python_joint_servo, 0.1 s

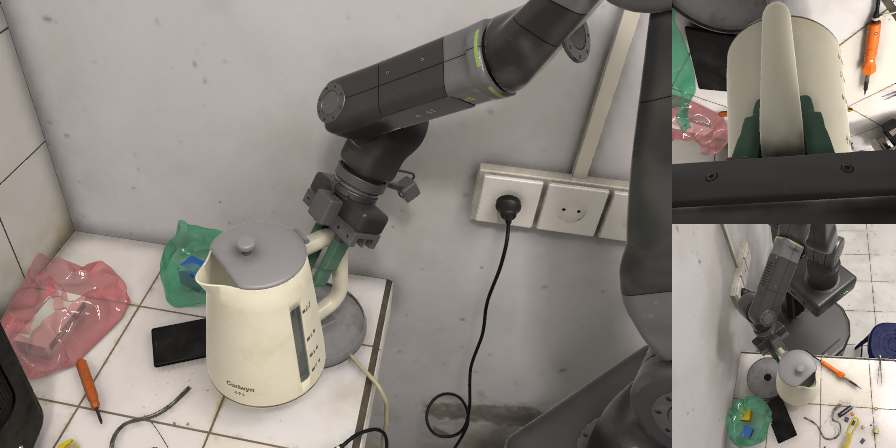R joints 69 30 94 37 51 -92, 271 -411 197, 50 1 -87, 0 100 0, 24. Torso joints 398. Camera 591 114 789, -43 -64 -64, -84 55 2
arm.servo_j([1.209, 0.519, 1.644, 0.643, 0.893, -1.603])
arm.gripper.move(0.024)
torso.move(0.398)

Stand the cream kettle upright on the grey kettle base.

arm.servo_j([1.253, 0.478, 1.699, 0.693, 0.836, -1.557])
arm.gripper.move(0.000)
